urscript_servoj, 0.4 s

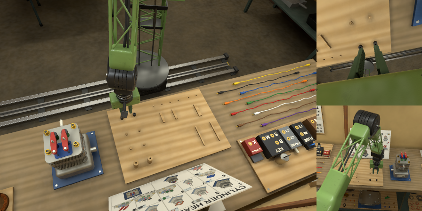R joints 7 56 98 0 26 -24, 897 -96 89, 0 0 -100, 30 -96 0, 25. Torso joints 853. Base. Camera 1339 -40 864, -53 9 -85, 4 100 9
servoj([0.1146, 0.9736, 1.7087, 0.0055, 0.4566, -0.4197])
rq_move(193)
set_torso([0.853])
set_base([0.000, 0.000, 0.0000])

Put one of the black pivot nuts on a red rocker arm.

servoj([0.0793, 1.0139, 1.7801, 0.0116, 0.3465, -0.3902])
set_base([0.000, 0.000, 0.0002])
